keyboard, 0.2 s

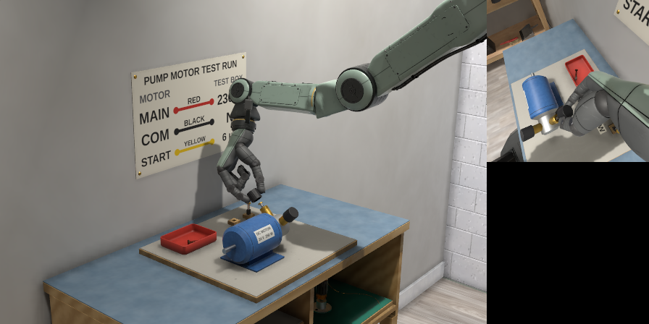R 25 609 1656, 54 71 -46, -83 54 -13, 11, tips 19 36 148, 20 79 150, 8 54 76, -13 51 67. Base. Camera 751, 0 30 95, 100 0 0

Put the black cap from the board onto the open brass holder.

> d7 f7 s6 x11
